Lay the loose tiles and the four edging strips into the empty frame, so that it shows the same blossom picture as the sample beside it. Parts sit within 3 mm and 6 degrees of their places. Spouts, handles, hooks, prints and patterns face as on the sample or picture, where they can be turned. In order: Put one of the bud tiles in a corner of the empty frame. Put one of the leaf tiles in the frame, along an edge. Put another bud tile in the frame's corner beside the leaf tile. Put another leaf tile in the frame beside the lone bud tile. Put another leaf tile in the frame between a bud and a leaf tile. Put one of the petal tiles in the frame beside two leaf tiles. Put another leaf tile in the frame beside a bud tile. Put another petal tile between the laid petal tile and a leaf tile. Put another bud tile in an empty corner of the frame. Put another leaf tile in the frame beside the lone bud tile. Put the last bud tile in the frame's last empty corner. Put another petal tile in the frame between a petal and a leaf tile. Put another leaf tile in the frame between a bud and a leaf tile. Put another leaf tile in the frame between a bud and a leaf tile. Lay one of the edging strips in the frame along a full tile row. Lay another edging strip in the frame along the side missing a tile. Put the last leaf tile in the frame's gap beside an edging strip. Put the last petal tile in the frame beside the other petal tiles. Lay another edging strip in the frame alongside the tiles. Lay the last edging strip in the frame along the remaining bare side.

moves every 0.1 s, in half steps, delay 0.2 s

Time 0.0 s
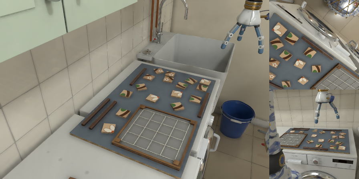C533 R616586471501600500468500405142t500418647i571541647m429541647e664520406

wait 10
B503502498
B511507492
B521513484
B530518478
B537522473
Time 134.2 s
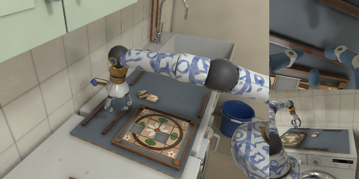C533 R485640434494599514566493575037t500473646i523513647m477513646e561576387

R506508499487526498500
R503506498493512500500
hold
R501500502498500501500
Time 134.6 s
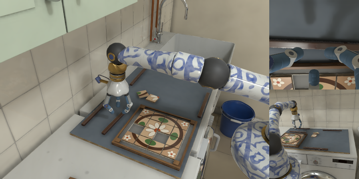C533 R487642433499600501586500551037t500473646i523513647m477513646e560579395

hold
hold
R500506500502466499500e497508499
R500512500502430499500
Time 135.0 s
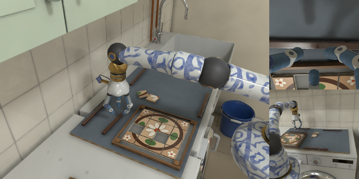C533 R487642433499600500587501550037t500473646i523513647m477513646e560578395

R500518500500408500500
R500522500500400500500
R502526499502402499500
R502526499502414499500e495510499
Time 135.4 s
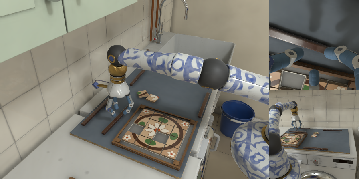C533 R487645433500600500558500581037t500473646i523513647m477513646e560579396

R500528500500446500500
R500528500t500502500i497499500m502499500
R500522500500498500500t500508500i493496500m507496500
R500514500t500502500i498499500m501499500
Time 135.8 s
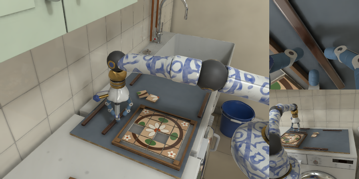C533 R487650433501600500503500600037t500473646i523513647m477513646e559581396

Rt500503499i496498498m504498499
Rt500503500i497498500m502499500
Rm503498500
Rt500503501i497499501m503498501
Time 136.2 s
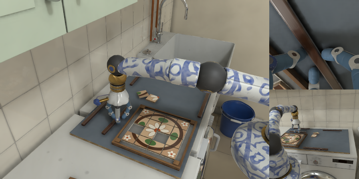C533 R487654433501600500502500600029t500477646i519511646m480511646e559583396

Ri501500500m504498500
Rt500502499i497498498m502499499
Rt500503498i495497497m502499498
R500496500t500504499i493496498m503499499
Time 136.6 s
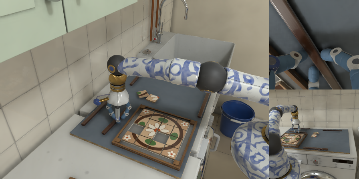C533 R487654433500600500502500600023t500481647i518510647m484509647e559582395

R502490499t500503499m503499499
R500482500i495497498
R502478499500498500500i495497498
R508468490499488498500
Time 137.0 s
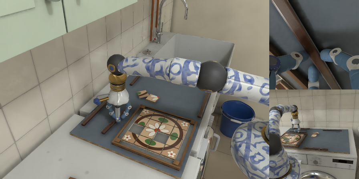C533 R487653432501600500502500600021t500482646i517510647m484508646e559582395

R514460477499476498500
R523464460499460498500
R532474448500446496500
R537486438500436496500
